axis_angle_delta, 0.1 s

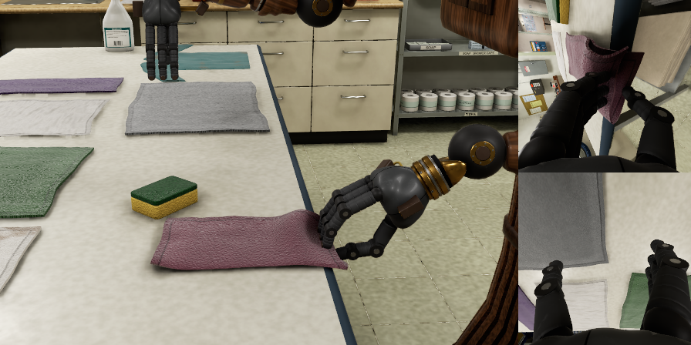R 698 -237 155, 0 0 -100, 0 100 0, 126, tips 0 -75 145, 23 74 147, 0 74 147, -23 74 147. L 440 296 15, 85 -3 -52, -52 1 -85, 19, tips 0 36 145, 23 -1 147, 0 -1 147, -23 -1 147. Camera 606 1095 433, -7 -93 -37, -100 8 -1

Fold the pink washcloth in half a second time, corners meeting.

right position: 0.1 0.0 -0.1; rotation: -0.58 0.74 -0.33 0.1
left position: 0.3 0.1 -0.4; rotation: 0.01 -1.00 0.08 6.5; gripper: 1.4; thumb: 0.0 -0.4 0.0; index: 0.0 0.1 0.0; middle: 0.0 0.0 0.0; ring: 0.0 0.1 0.0
